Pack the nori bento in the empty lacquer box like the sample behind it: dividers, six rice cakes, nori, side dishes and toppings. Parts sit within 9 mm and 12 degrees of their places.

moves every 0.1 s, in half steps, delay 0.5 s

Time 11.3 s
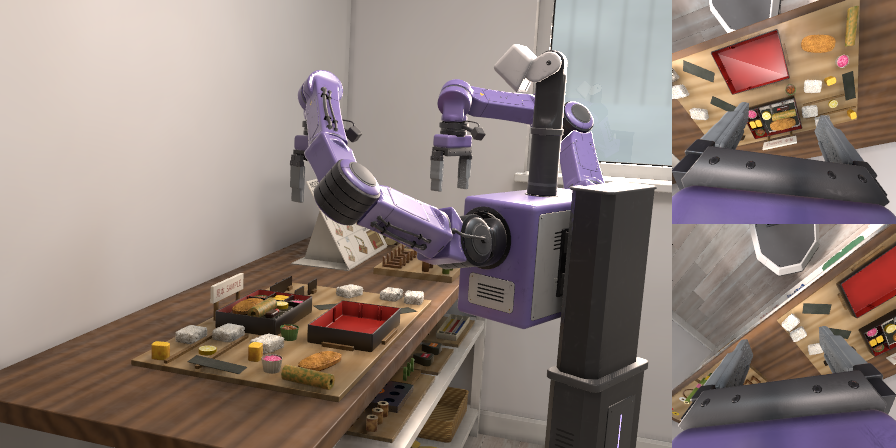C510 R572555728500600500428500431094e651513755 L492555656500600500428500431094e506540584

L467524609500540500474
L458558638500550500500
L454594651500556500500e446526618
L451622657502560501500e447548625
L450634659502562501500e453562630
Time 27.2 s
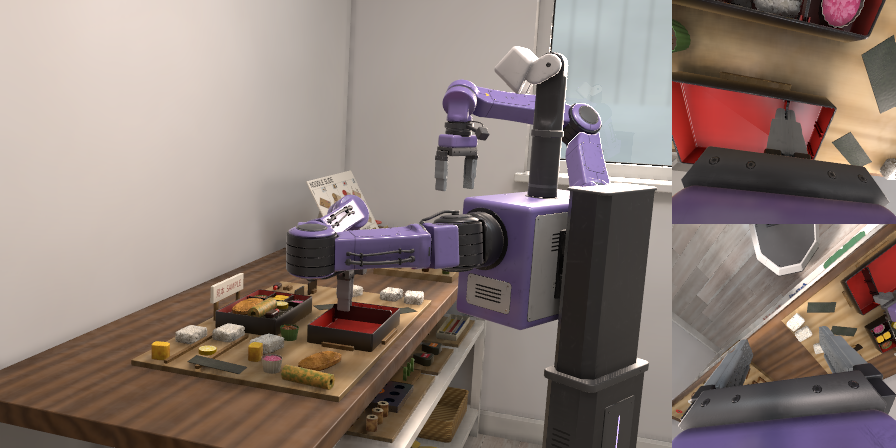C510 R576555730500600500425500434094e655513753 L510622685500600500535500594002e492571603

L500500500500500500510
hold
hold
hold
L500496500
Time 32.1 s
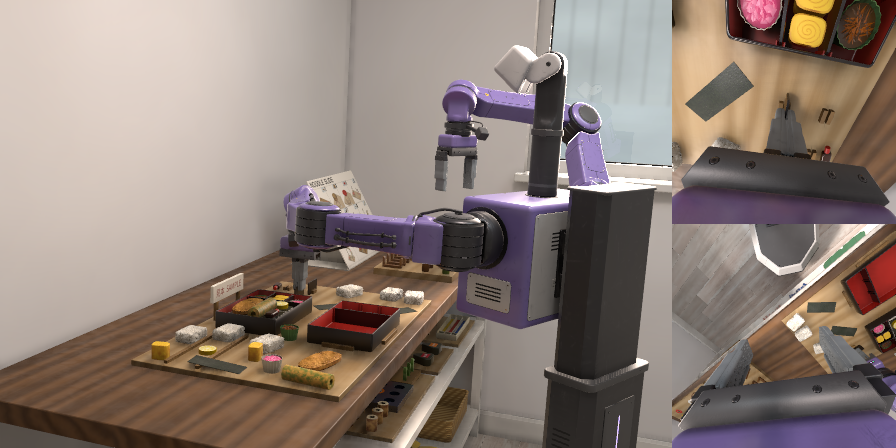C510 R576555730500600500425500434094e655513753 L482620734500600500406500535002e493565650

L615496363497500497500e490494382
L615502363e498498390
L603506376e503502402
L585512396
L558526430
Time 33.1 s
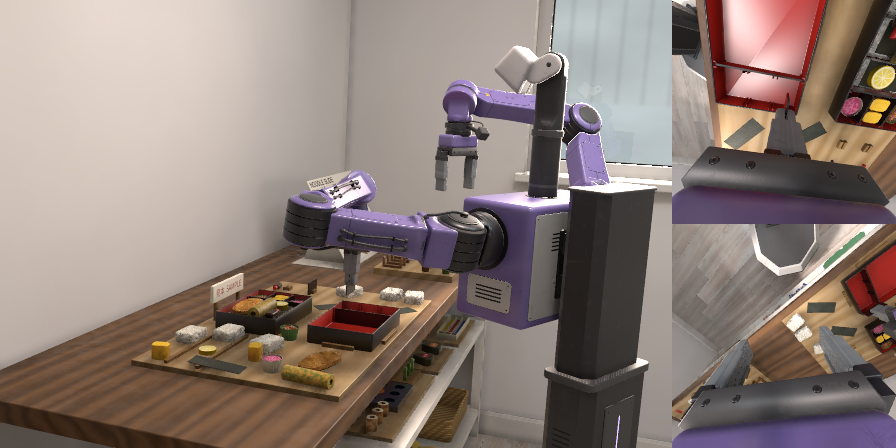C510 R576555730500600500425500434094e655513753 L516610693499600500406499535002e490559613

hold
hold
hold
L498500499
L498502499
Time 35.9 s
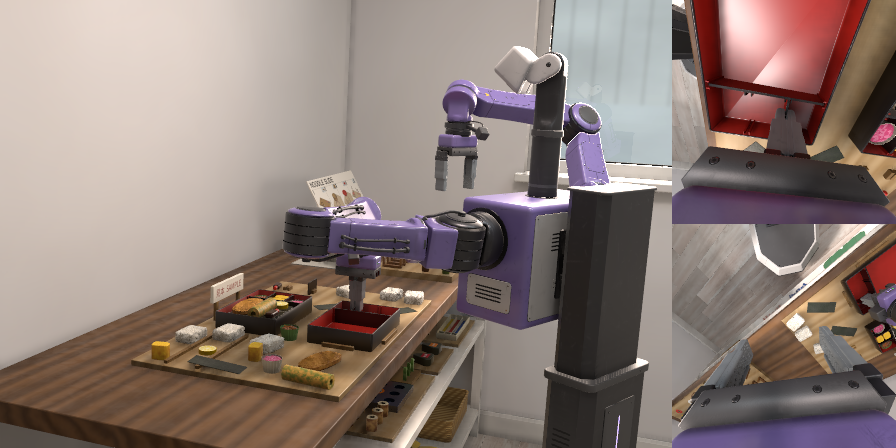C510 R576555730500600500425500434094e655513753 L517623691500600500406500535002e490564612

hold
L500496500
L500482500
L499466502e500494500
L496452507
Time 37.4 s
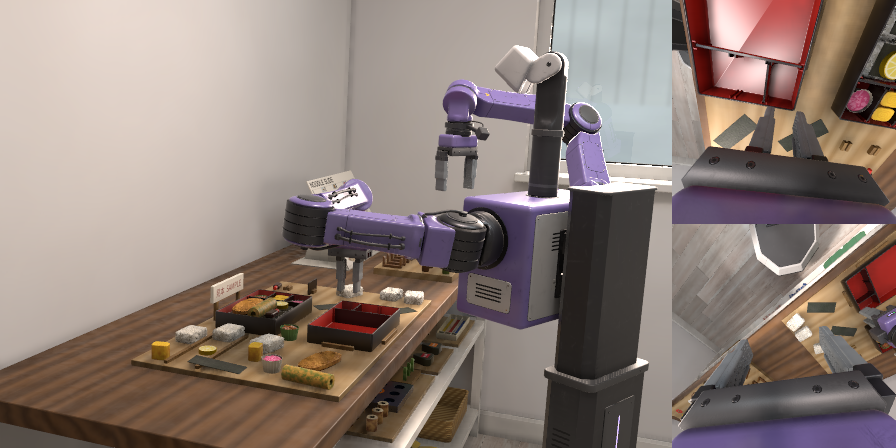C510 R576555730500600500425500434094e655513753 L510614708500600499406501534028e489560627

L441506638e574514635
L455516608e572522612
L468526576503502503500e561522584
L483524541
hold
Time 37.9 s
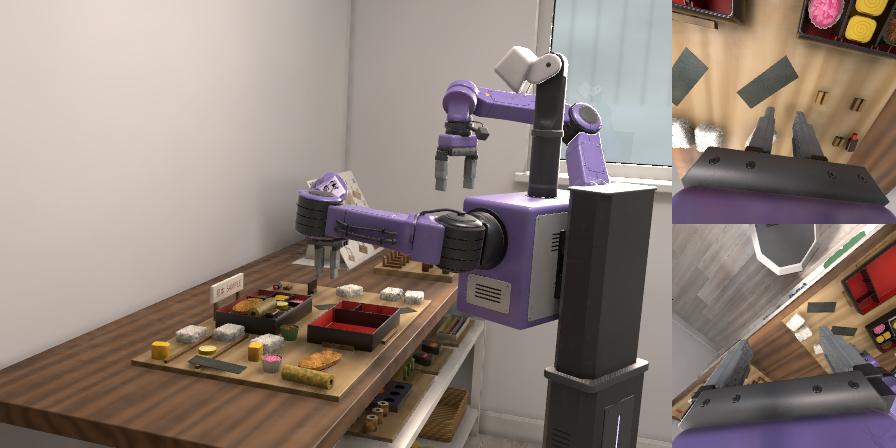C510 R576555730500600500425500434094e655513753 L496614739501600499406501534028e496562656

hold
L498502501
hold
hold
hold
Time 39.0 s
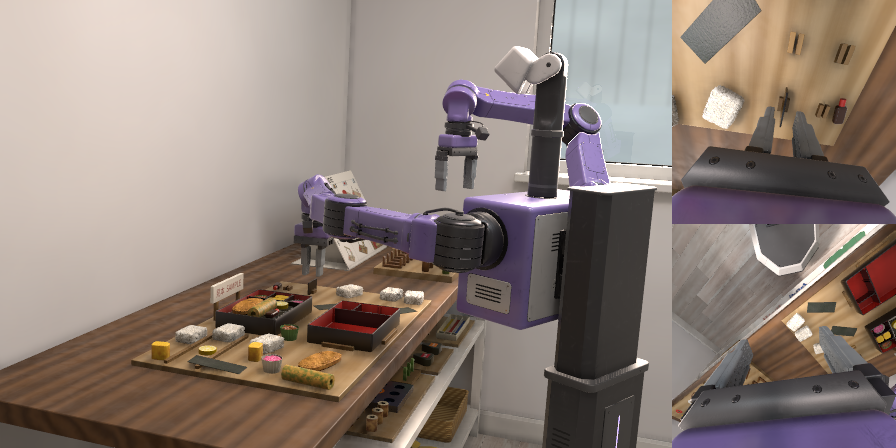C510 R576555730500600500425500434094e655513753 L490618755500600500406500535028e508565673

L500510500
hold
hold
L500500500500500500484
hold
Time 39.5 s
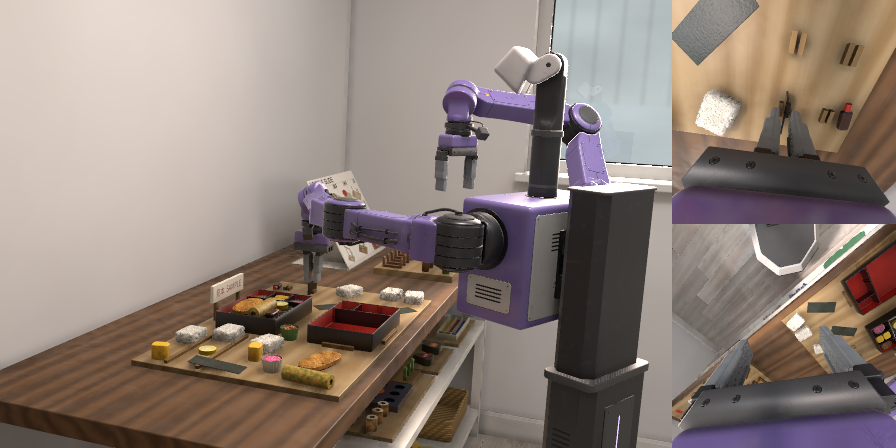C510 R576555730500600500425500434094e655513753 L490624755500600500406500535016e507568673

hold
hold
hold
hold
L500486500
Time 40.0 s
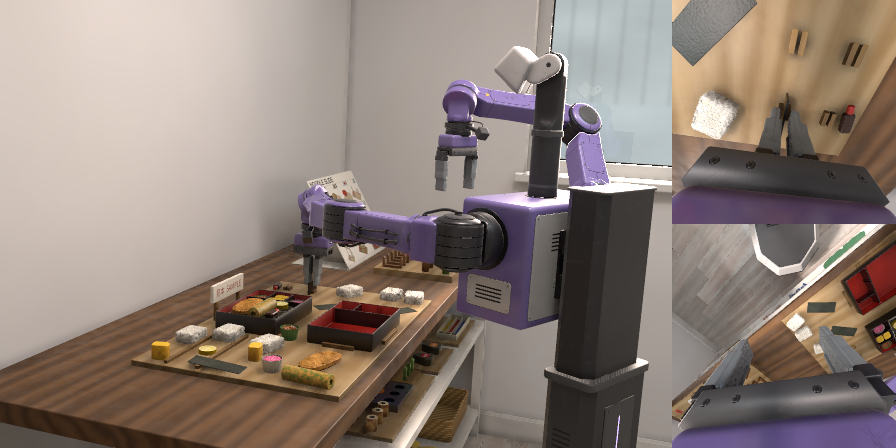C510 R576555730500600500425500434094e655513753 L490625755500600500406500535002e507568673

L500466500
L503434497
L507414487e490462485
L523418460e466462458
L539438430e444470421
L558466391e429476386
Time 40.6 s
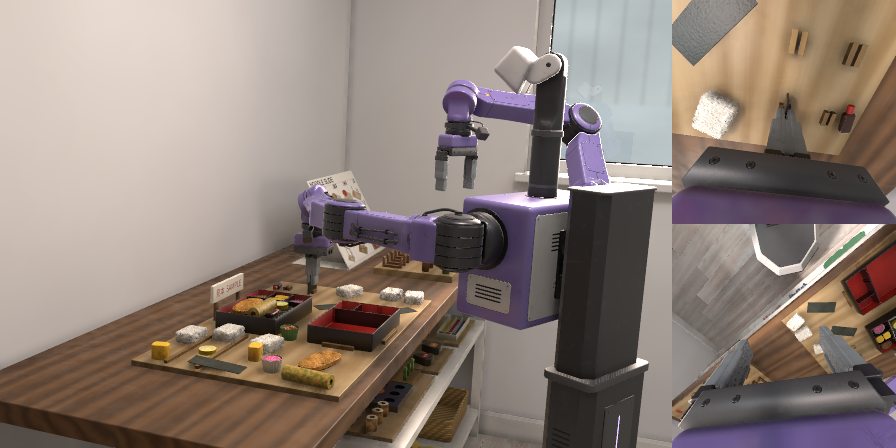C510 R576555730500600500425500434094e655513753 L490623755500600500406500535002e507567673

L575486365e431480370
L585496349e441486363
L589500343e456490369
L589502343e469490372
L588502345e481490377
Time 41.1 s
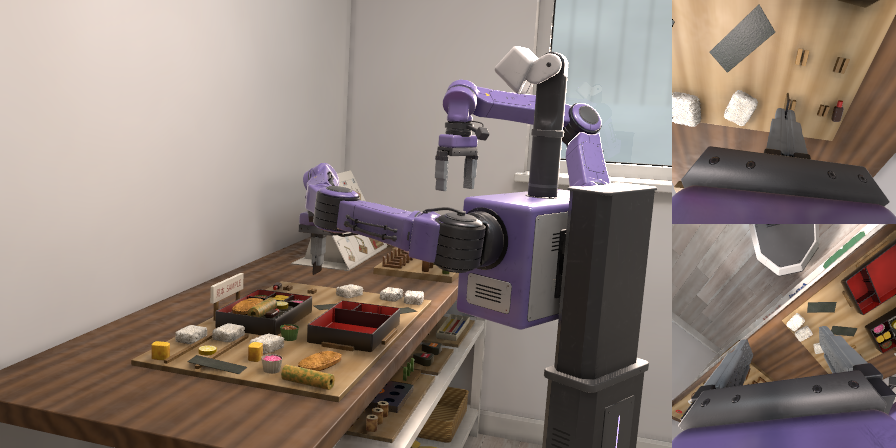C510 R576555730500600500425500434094e655513753 L495609746499600501406499535002e499560662

L588502345497498497500e490494382
L587502349e497498385
L576506367e502504399
L561512392
L541526430
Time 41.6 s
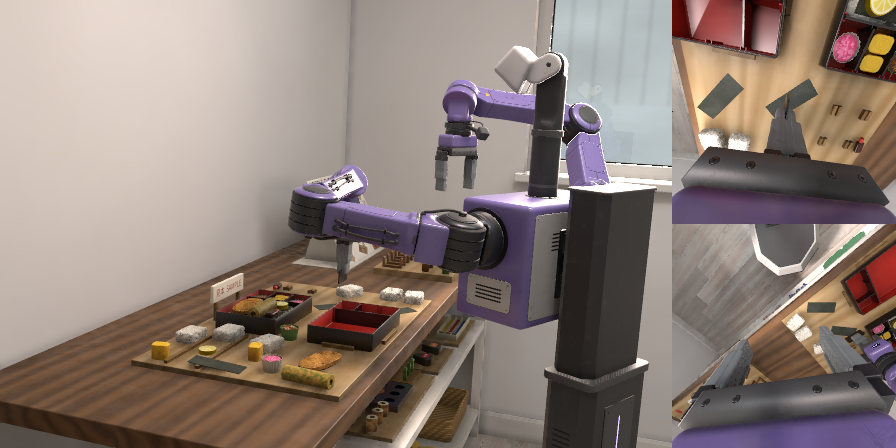C510 R576555730500600500425500434094e655513753 L512608714499600501406498535002e490557633

L522538462
L510534486
hold
hold
hold
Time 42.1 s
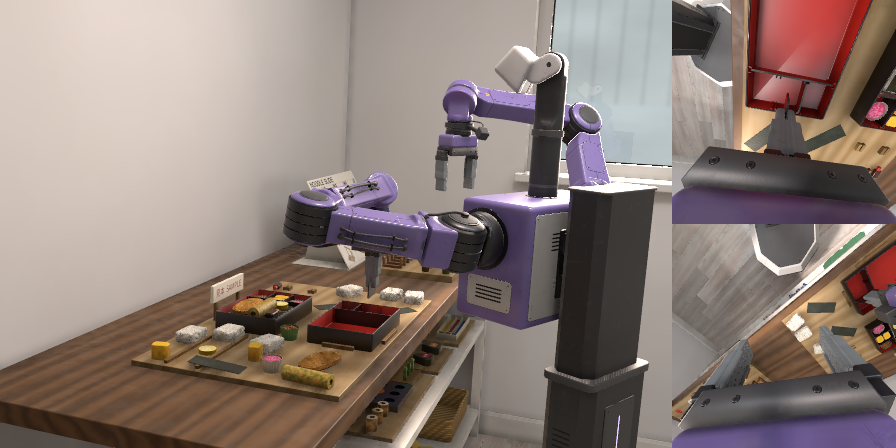C510 R576555730500600500425500434094e655513753 L527610689500600501406499534002e490558613

hold
hold
hold
hold
L498502499
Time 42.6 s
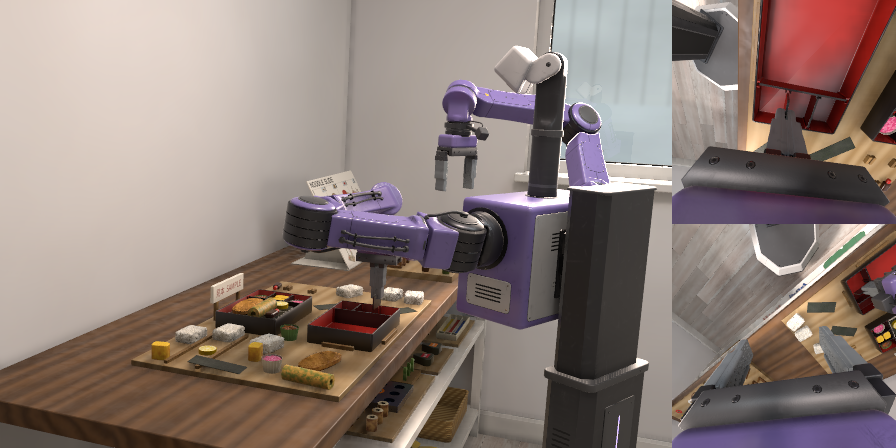C510 R576555730500600500425500434094e655513753 L528614687500600500406500534002e490559612

L498504499500502500500
L498508499
L500510500
L500512500
L500512500
L500514500
L500514500
L500514500
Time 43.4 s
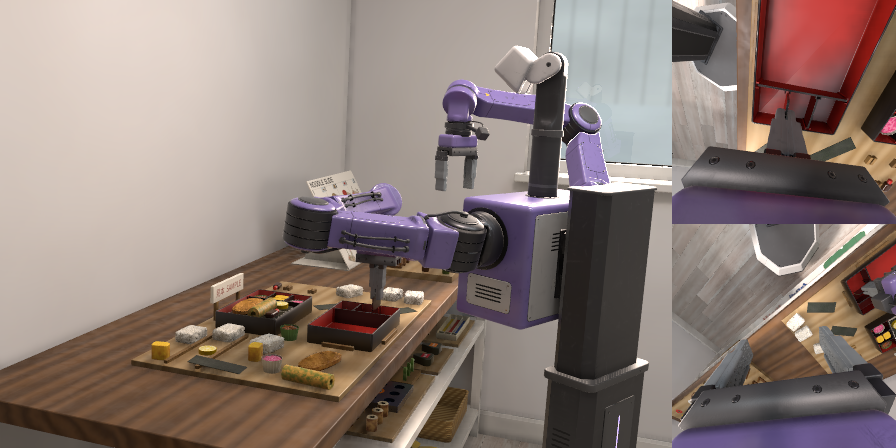C510 R576555730500600500425500434094e655513753 L528615687500600500406500535002e490560612

L500514500
L502514501
L502514501
L500514500
L500514500
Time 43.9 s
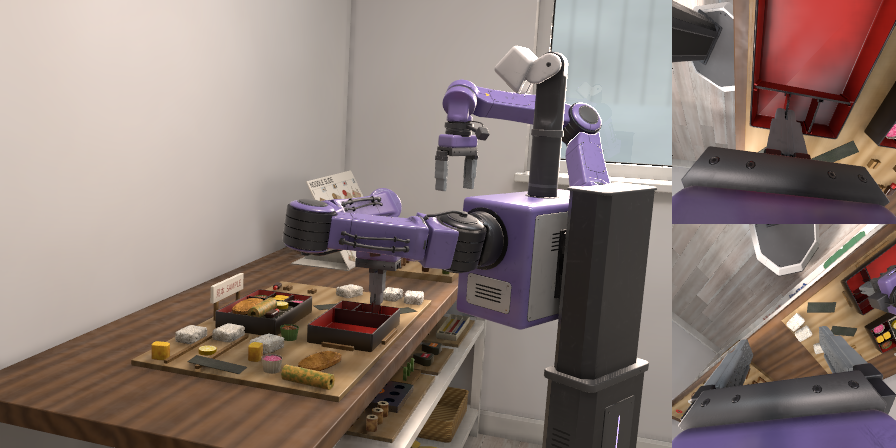C510 R576555730500600500425500434094e655513753 L528618687500600500406500535002e490561612

L501514498
L500514500
L500514500
L500512500
L500508500
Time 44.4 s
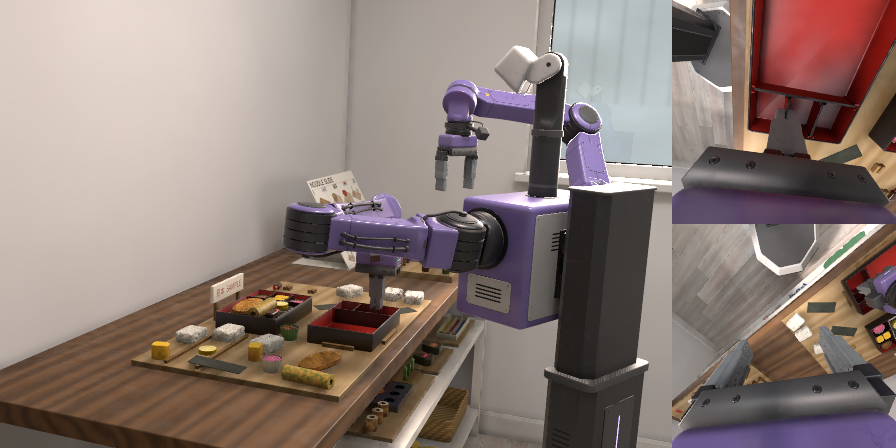C510 R576555730500600500425500434094e655513753 L528621687500600500406500535002e490562612

hold
hold
hold
L500500500500500500510
hold
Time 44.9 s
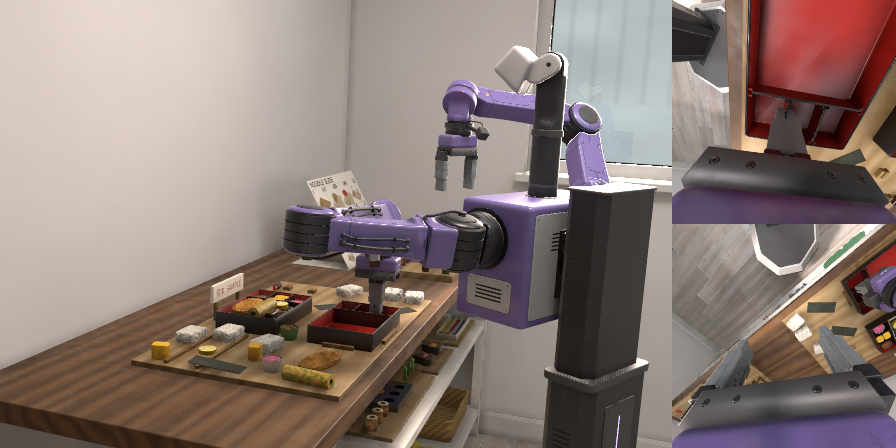C510 R576555730500600500425500434094e655513753 L528624687500600500406500535002e490563612

hold
hold
L500492500
L500478500e501496498
L500462500e502492501
L500454500
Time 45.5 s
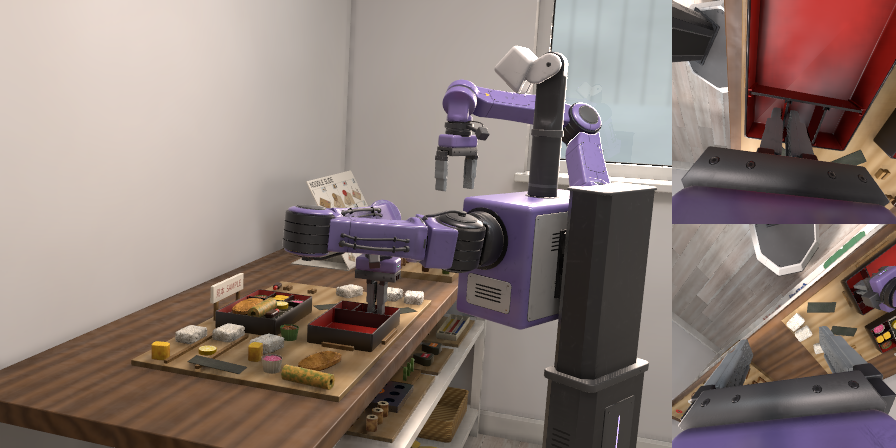C510 R576555730500600500425500434094e655513753 L528624687500600500406500535012e490563612

L500460500
L500476500
hold
hold
hold
B500500501
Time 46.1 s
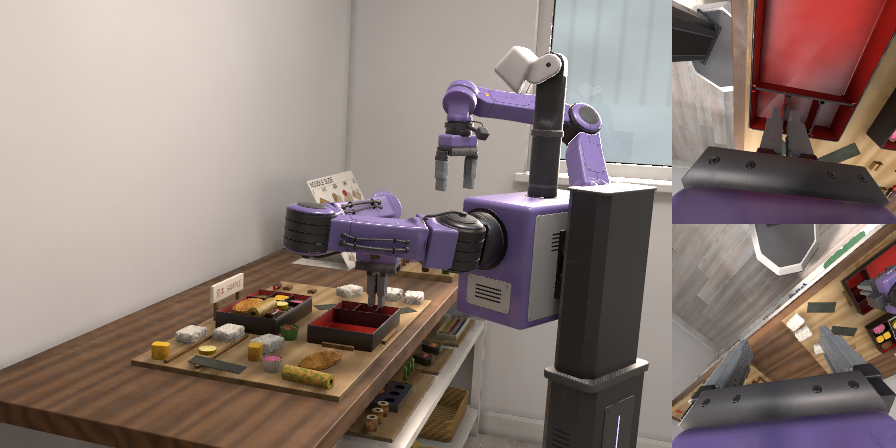C510 R576555730500600500425500434094e655513753 L528617687500600500406500535012e490561612

B500500510
B500500527
L501500498 B500500546
R497500497 L499500496 B500500560
B500500565
R499500498 L499500498500498500500 B500500563
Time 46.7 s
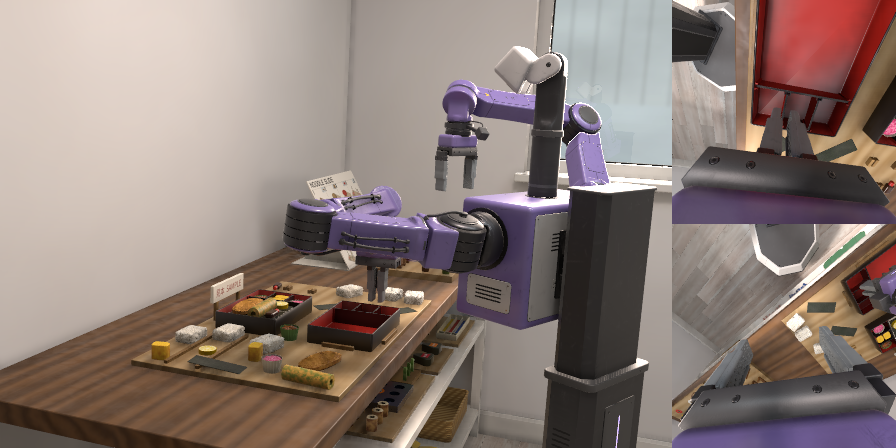C510 R575555730500600500425500434094e655513753 L528616686500600500406500534012e490560611

B500500552
B500500536
B500500516
R503500503 L501498504500502500500
hold
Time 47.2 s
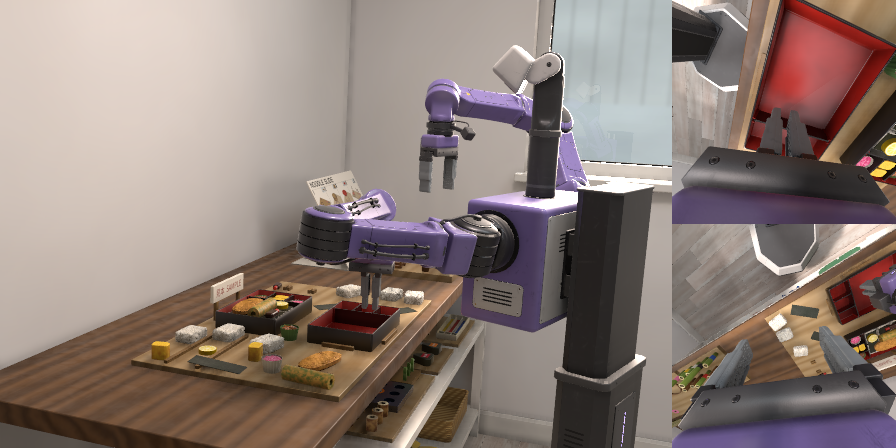C510 R560555719500600500439500420094e634513758 L523616667500600500401500515012e500560587

hold
hold
L501500498
hold
hold
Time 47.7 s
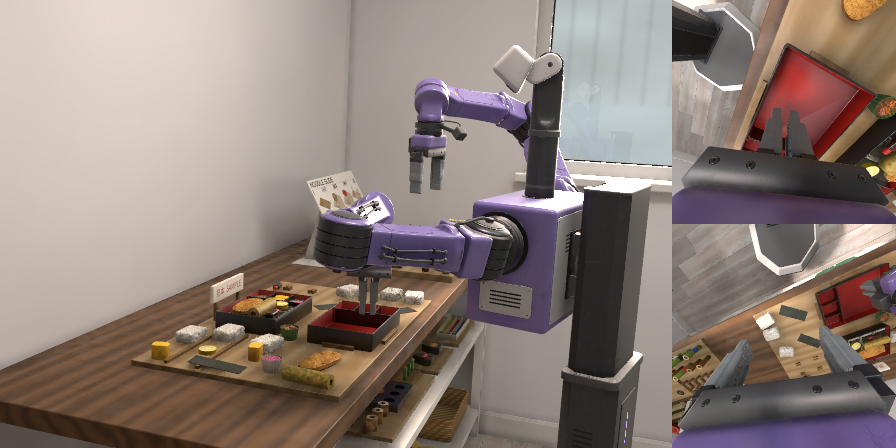C510 R556555716500600500445500417094e627513759 L522616661500600500400500509012e505560579

hold
R492518508500512500460 L486496492500504500540
R478538519500526500500 L467492483500512500540
R454574540500554500500 L433492464500524500540
R433602557500578500500 L402496449500534500540
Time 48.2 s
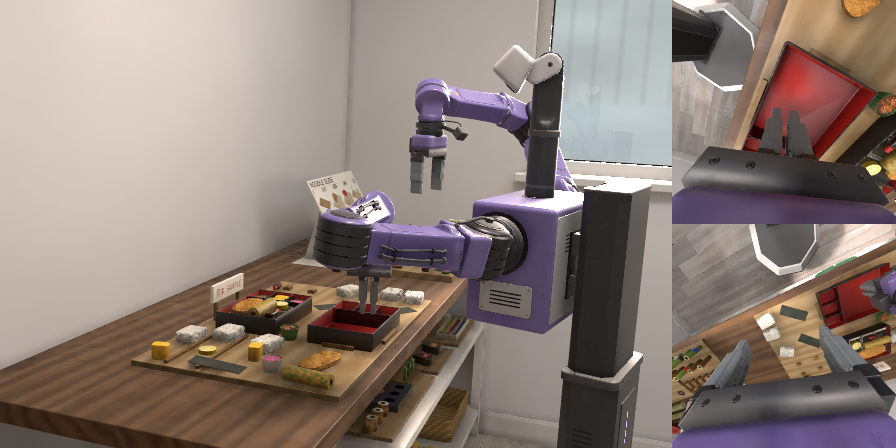C510 R557555716500600500445500417094e627513759 L522616662500600500400500509012e505560579

R415624571500600500500 L377498435500542500540
R405632578500612500500 L362500427500546500540
R402634584502616501500 L357500423499550502524
R401636586501618502500 L357500423499550502500
R401636588501620502500 L362500427499548502500
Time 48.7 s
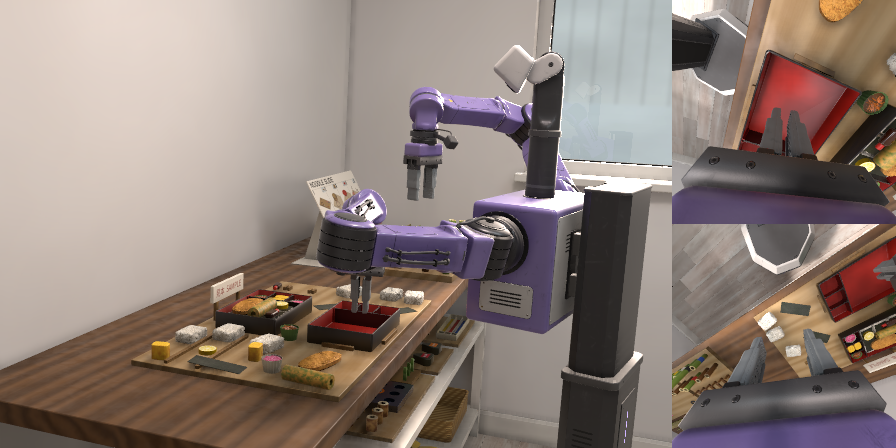C510 R552562720500600500430500428054e626515760 L515614658500600500401500517012e506561576

R401636586501618502500 L371500431499544502500
R409634579501610502500 L398504446499536502500
R420628570501596502500 L427506462499526502500
R443606551501570502500 L462506480
R464578534501546502500
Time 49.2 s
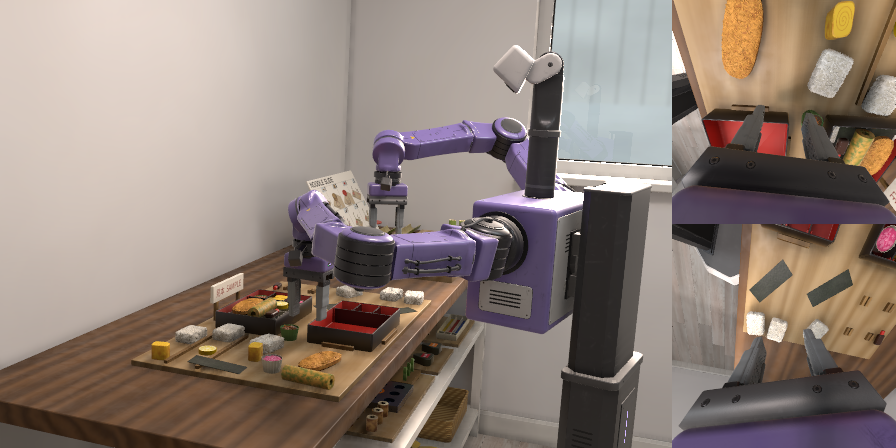C510 R533590736501600500400501501054e612524764 L487614643501600500413500549053e514564564

R483544516
hold
R498504501499502502500
hold
hold
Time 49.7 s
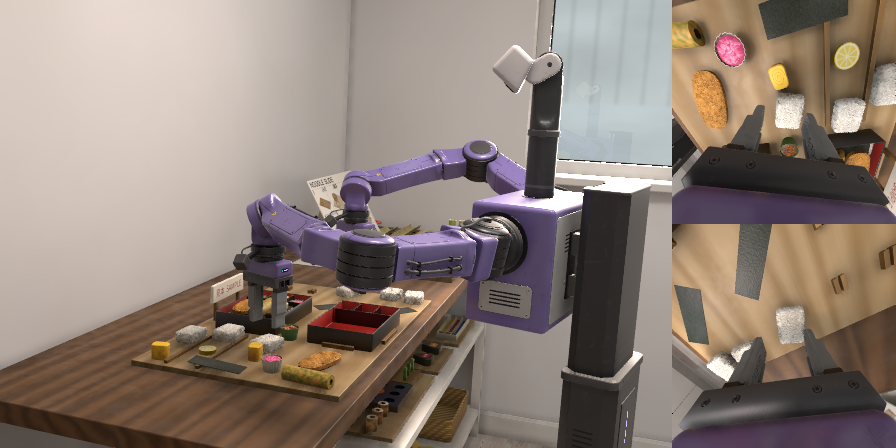C510 R516616751501600500424501565054e597539764 L469615634501600500425500566053e515565563

hold
hold
R498516499500498500500
R498534499500496500500
R498544499
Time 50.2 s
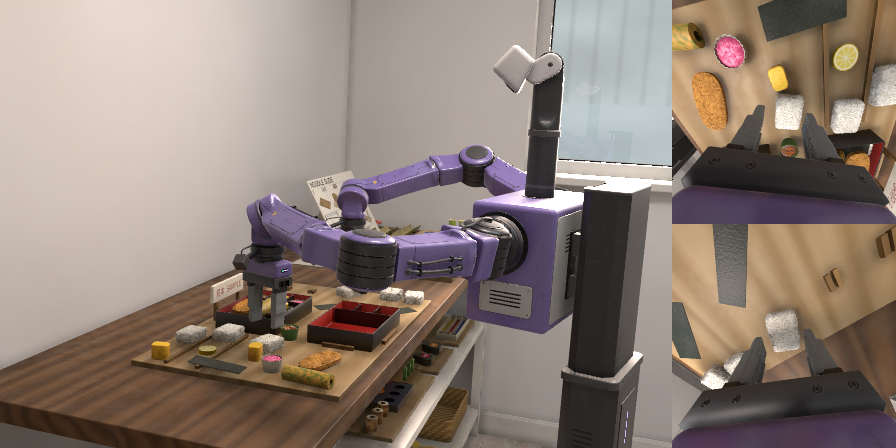C510 R514620752500600500429500570054e595543764 L469615634500600500425500566053e515565563

R498540499
R500524500
hold
hold
hold
R500500500500500500497
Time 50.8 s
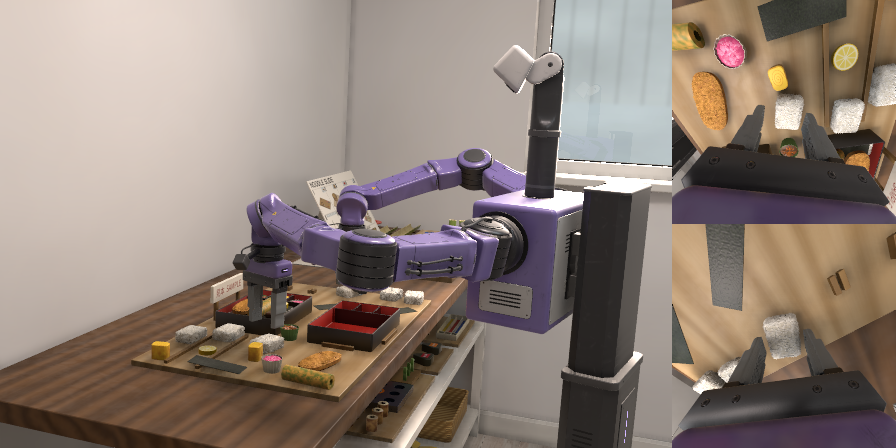C510 R514625752500600500427500569054e593546765 L469615634500600500425500566053e515565563

R500500500500500500496
hold
R500500500500500500497
hold
R500500500500500500497
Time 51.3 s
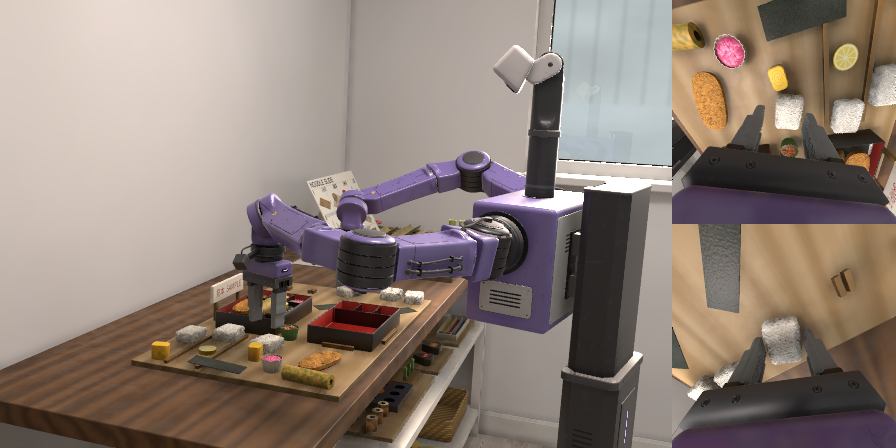C510 R514627752500600500427500569051e593547765 L469615634500600500425500566053e515565563

hold
hold
hold
R500500500500500500497
R500500500500500500496
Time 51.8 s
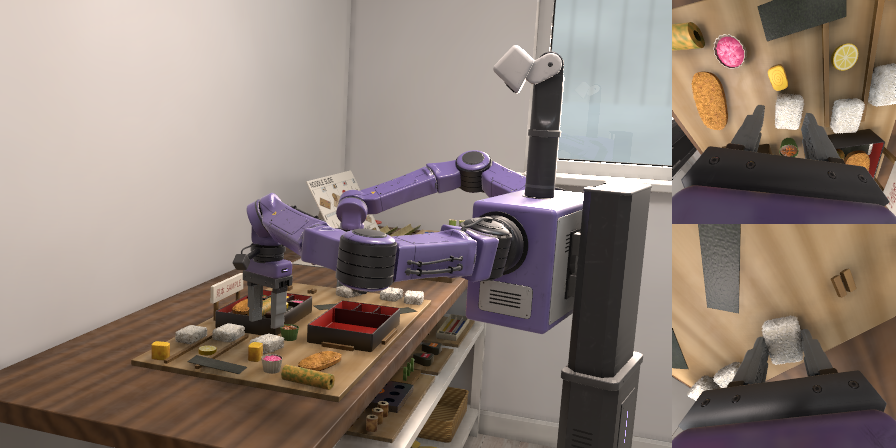C510 R514627752500600500427500569045e593547765 L469615634500600500425500566053e515565563

hold
hold
R501482496500502500500
R500460485500506500500
R496426453500520500500
R493406416500536500500e493444465
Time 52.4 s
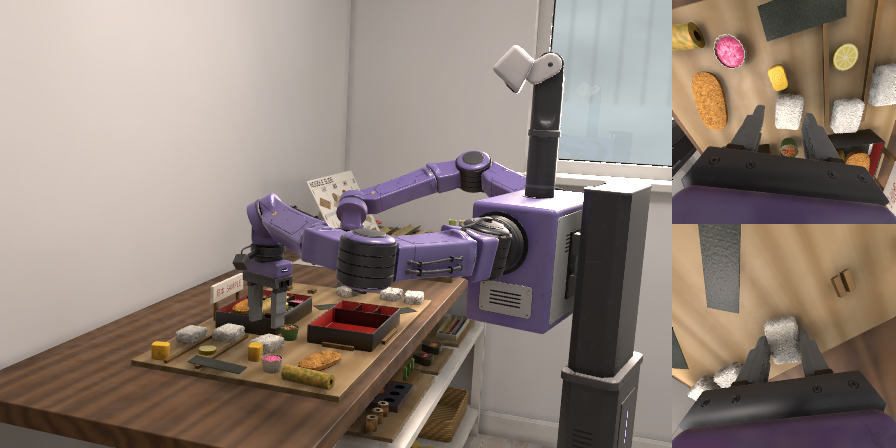C510 R514627752500600500427500569041e593547765 L469615634500600500425500566053e515565563

R490416373500556500500 Le498508499
R491446345500568500500
R489476328500576500500
R488492323500578500500
R489498321500578500500
R489500321500578500500
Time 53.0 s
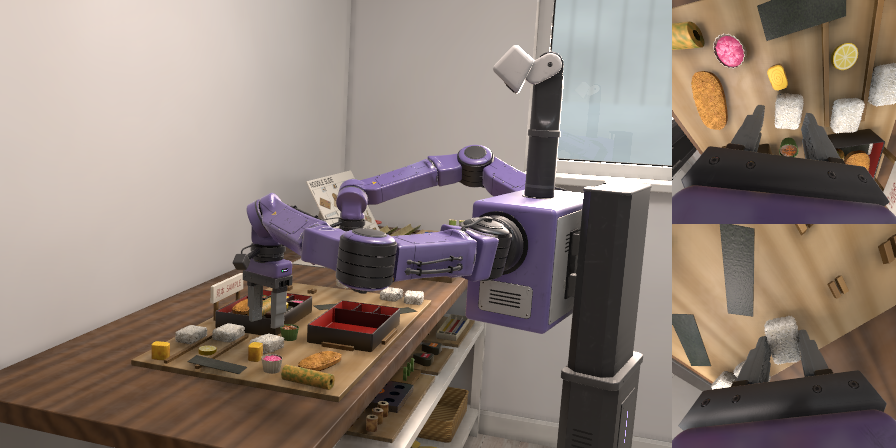C510 R513615743500600500437500578041e592539760 L469615634500600500425500566053e515565563

R488500325500578500500e446500397
R488500333500574500500e453506395
R490500363499562502500e464506408
R493506399498546501500e475510431
R496526443498526501500e483516462
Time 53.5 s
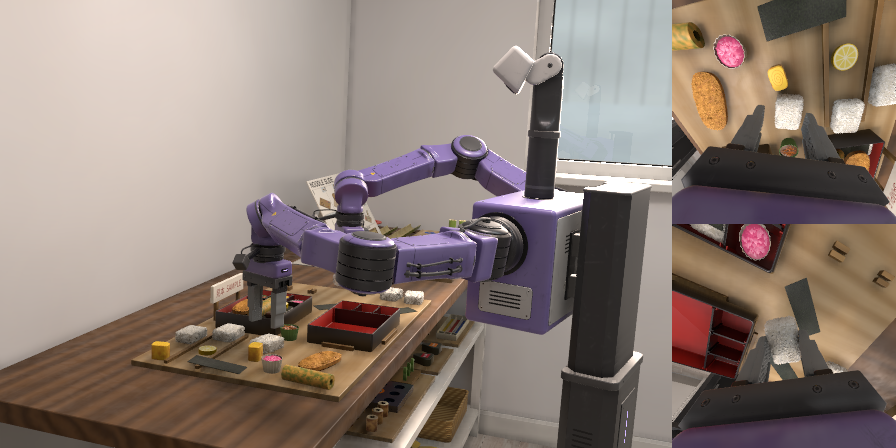C510 R511610707500600500486500599041e582536744 L469615634500600500425500566053e515566563

R498550475498512501500
R500568494
R500572500
R499560502
R501544502
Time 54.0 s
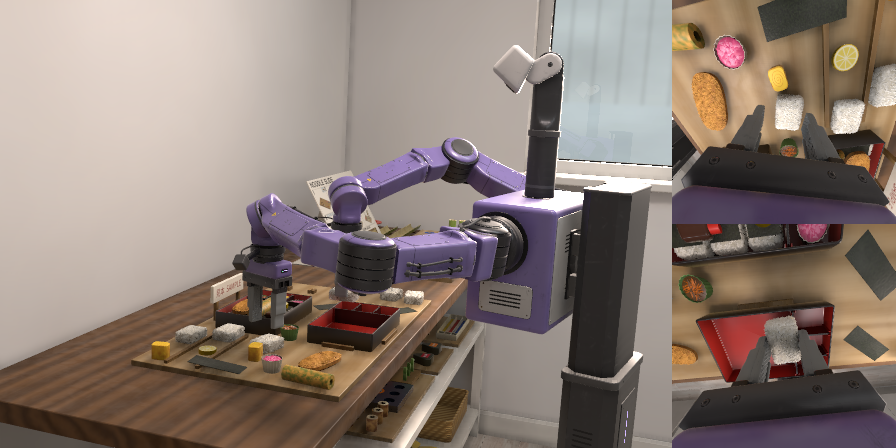C510 R509611679500600501529499596041e575537727 L469615633500600500425500566053e515566563

R499522502
hold
hold
hold
hold
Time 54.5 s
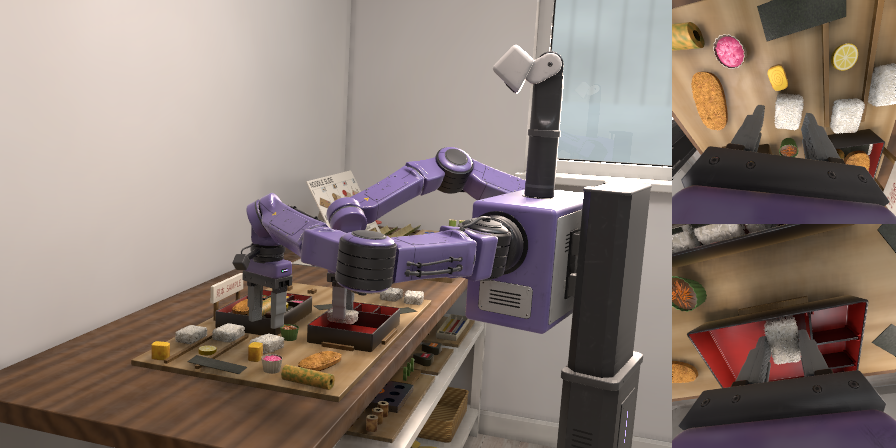C510 R509624676500600500535500594041e571544726 L469615634500600500425500566053e515566563

hold
hold
R500500500500500500507
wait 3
R502490501 L500502506500496500500
R502474501 L500508515500490500500
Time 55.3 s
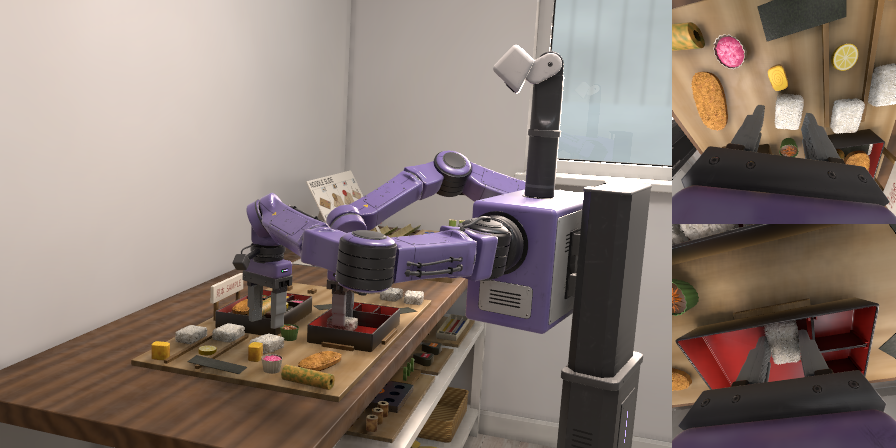C510 R509626676500600500534500594042e571545726 L469615634500600500425500566053e515566563

R502452501 L500516523500482500500
R502436501 L501524527500478500500
R509438513500508500500 L502524523500482500500
R522458533500520500500
R545482564500538500505 L503508505500496500500
R568496596500558500500
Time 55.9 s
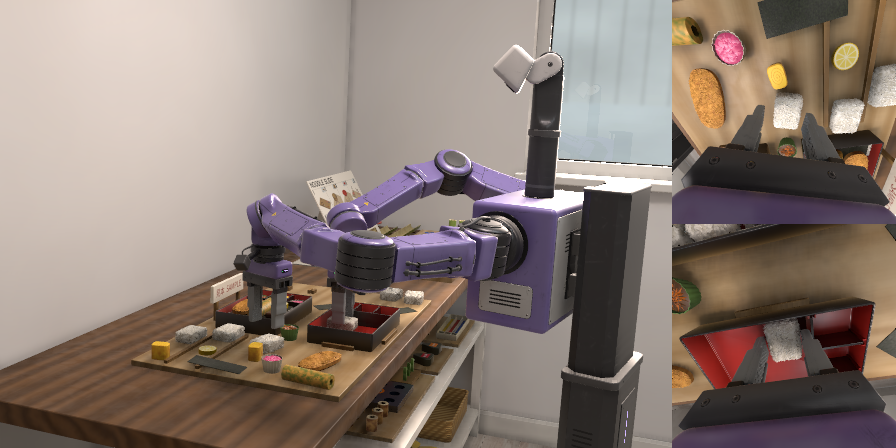C510 R509624676500600500534500594048e571544726 L469616635500600500423500564053e514566564

R586498620500572500500e573456608
R595500633501580498500e588456612
R600500638501582498500e600460607
R600500638501584498500 L500498500
R600500638501584498500
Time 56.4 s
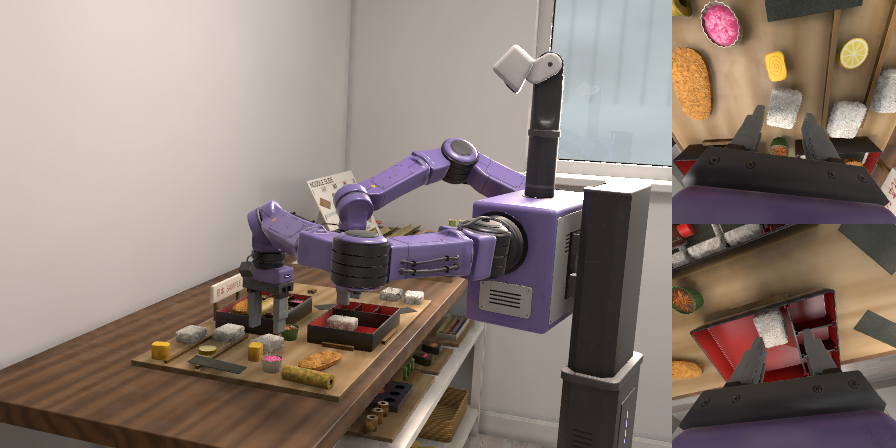C510 R513615682499600500547500588053e575537731 L469620638500600500417500556053e512566566

R600500638501584498500
R601502636501582498500
R595506633501580498500
R584516613501568498500
R563530585501552498500
